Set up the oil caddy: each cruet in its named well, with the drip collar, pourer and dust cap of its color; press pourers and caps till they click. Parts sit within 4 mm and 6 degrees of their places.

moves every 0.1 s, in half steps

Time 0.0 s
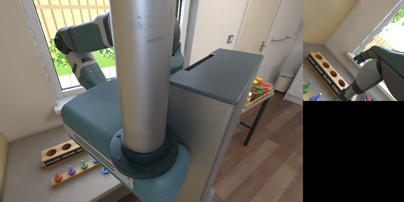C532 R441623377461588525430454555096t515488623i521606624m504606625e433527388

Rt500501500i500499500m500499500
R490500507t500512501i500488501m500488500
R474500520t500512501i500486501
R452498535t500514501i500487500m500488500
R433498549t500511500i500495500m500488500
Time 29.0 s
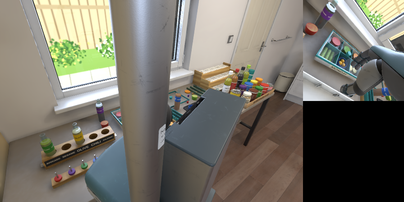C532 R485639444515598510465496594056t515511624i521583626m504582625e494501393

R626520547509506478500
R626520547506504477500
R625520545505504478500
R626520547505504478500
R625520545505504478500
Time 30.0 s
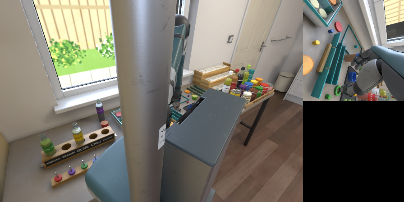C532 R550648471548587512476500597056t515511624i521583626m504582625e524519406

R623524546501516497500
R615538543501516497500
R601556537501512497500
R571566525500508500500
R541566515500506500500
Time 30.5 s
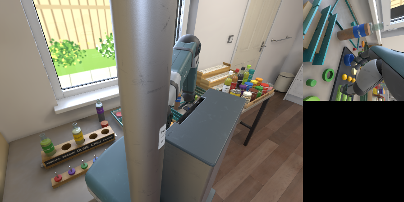C532 R577660481550586506488501599056t515511624i521583626m504582625e537536410

R519552506502502499500
R505536502
R500518500
hold
hold
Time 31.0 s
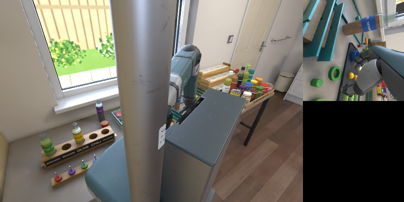C532 R579668482550586506489500599056t515511624i521583626m504582625e539544412

R498516501t500504500i500495500m500496500
R499532503
R499544503t500501500i500500499m500499500
R498548501t501507499i500497499m500498499
R500540500t501500500i500499500m500499500
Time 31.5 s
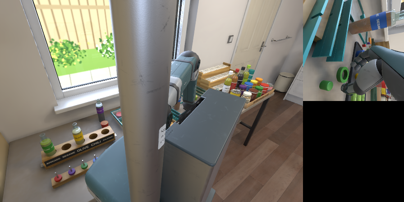C532 R579677483550586506489500599049t515515624i521579625m504579625e540552413

R500524500t501507499i500494500m500497500
R500510500t500498500i500500501m500500501
Ri500501500
R499504498m500501500
hold
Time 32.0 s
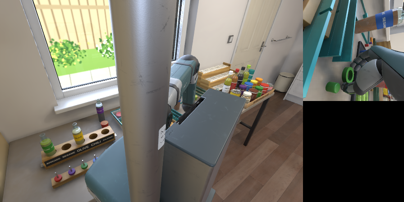C532 R579680483550586506489499599046t515516624i520577625m504578626e540555414

Rt500506500i501495500m500493499
Rt500512501i501489501m500488500
Rt500508500i501492500m500492500
Ri500496499m500499499
Rt500509498i500493498m500500499
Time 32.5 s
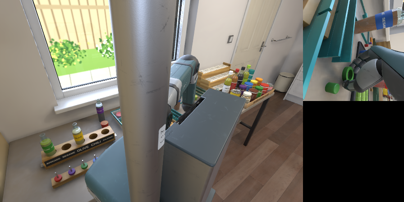C532 R579680483550586507489499599033t515523625i521573625m504570625e540555414

Rt501515496i500489498m500498499
R501502497i500489498
R500492496t501514496i500487497m500496499
R498476496t501513497i500486497m500496499
R496450497t501511498i499488498
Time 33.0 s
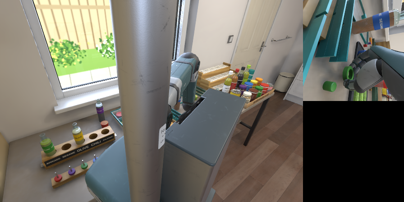C532 R579676483550586506489500599030t515525624i522573625m504568624e540553413

R490426494t501509498i499490498m500498500
R476408483500498500500
R458398469500496500500t502511498
R437408453498492501500t502512498i500489498
R420426442498490501500t502514497i500488497m501498499
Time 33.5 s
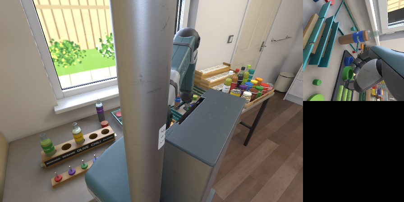C532 R568652474550586508484500599030t515524624i521572626m504568625e534528408

R407450434498490501500t502515496
R401468431500488500500
R395478432500486500500
R391482433498484501500
R388484437498482501500
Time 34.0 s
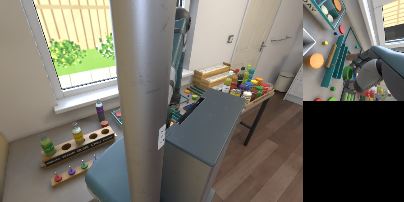C532 R541644456549586515471500596030t515525624i522572625m504568625e522512401

R387484442498480501500
R383484449498476501500
R380484452499474503500
R378482460499472503500
R374482471497470504500
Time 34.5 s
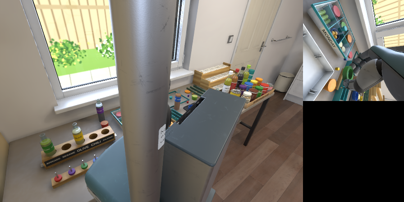C532 R510639442543587525450500586030t515525624i522572625m504568625e506504397

R370484482497468504500
R369484489499466503500
R369484489499466503500t503514497i498487497m500497499
R368484485497466504500
R368484476497466504500
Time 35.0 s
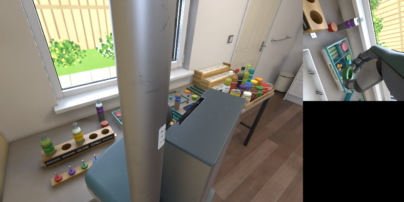C532 R477634438532588535426500567030t516525624i521572625m504568625e489500390

R370484468497466504500
R373486460497466504500
R374484453497466504500
R379484441497466504500
R383484435499466503500
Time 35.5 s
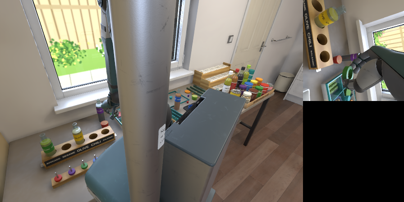C532 R445630425519589541409500542030t517525624i521572625m504568625e475496379

R388484428498466501500
R390484423496466502500
R389482425496466502500
R387482429498468501500
R381484436499468503500t500514496
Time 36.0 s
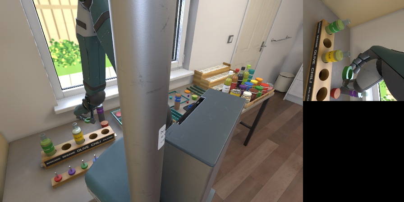C532 R417625406506590544401500512030t517525624i521572625m504568625e467493367

R379484444499472503500
R376484448498474501500
R375484450498474501500
R376486452500476500500
R379488455498480501500
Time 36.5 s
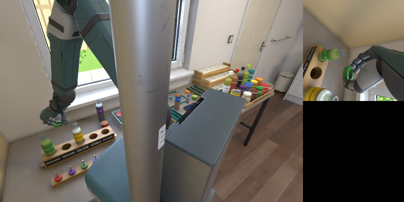C532 R386621394496590544401501489030t515525624i521572625m504568625e458496359

R396492462499484503500
R418496469501488502500
R446502476501492502500
R467504483500494500500t502511498i500489498m500499500
R482502491t501509498i500490498
